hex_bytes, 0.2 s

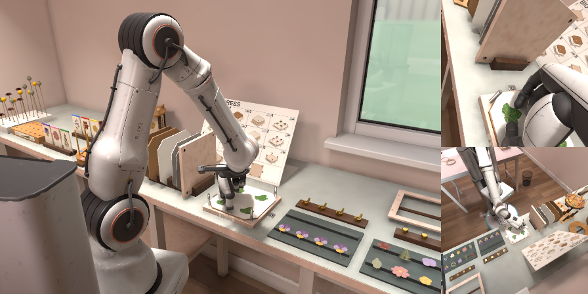R 3 643 1016, -1 100 3, -17 -3 98, 16, tips 24 40 154, 24 92 156, 9 61 100, -14 58 89, -30 57 81. Base. Camera 664, -1 39 92, 100 2 0

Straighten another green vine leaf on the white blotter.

803812802800800800E80800800800800800800800800800800800800800800800800800800
